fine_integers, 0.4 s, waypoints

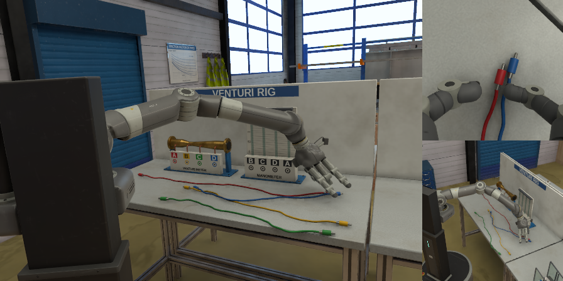R 337 -785 44, 2 -47 -88, -99 -15 6, 26, tips 0 -26 158, 30 122 159, 0 23 160, -30 124 158. Base. Camera -824 -316 479, 98 -4 -20, -5 -100 -6
33675,-78507,4364,20955,-17677,4609,2586,0,-2572,15768,3034,12210,15935,0,2344,15999,-3034,12363,15803,0,0,0

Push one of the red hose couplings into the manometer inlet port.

30620,-82822,2361,18676,-19717,4033,2547,0,-2550,15765,3034,12511,15640,0,2309,16018,-3034,12495,15711,20,0,6
